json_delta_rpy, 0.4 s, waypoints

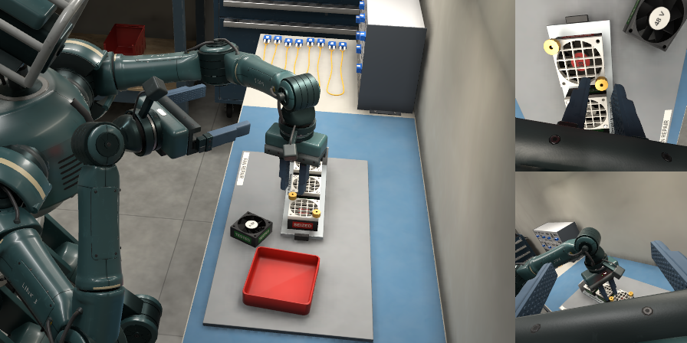R 417 -141 357, 72 69 -7, 68 -73 -8, 110. L 535 40 90, 0 0 -100, -95 31 0, 26. Base. Camera 563 -1094 917, -7 81 -58, 99 10 2

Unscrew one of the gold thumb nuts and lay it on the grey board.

{"right": {"position": {"x": 0.1, "y": 0.1, "z": -0.1}}, "left": {"position": {"x": -0.2, "y": 3.0, "z": -23.1}}, "base": {"forward": -0.2, "left": -0.1, "turn_left": 0.0}}
